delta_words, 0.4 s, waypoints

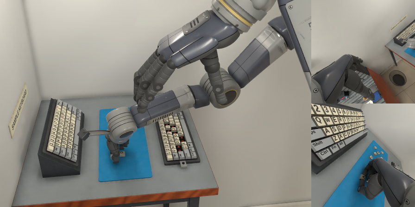R -133 748 894, 0 100 0, -25 0 97, 5, tips 18 32 107, 19 60 108, 7 44 74, -10 41 66, -22 39 59. L 40 275 469, 0 100 0, 100 0 1, 96, tips 15 12 123, 21 -106 124, 4 -106 125, -13 -107 122, -28 -104 102. Base. Camera 750, 0 52 85, 100 0 0

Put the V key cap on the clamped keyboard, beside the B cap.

R up 4 close 5t501506497i501494497m500500495r500500495l501500497 L right 0 B500500500
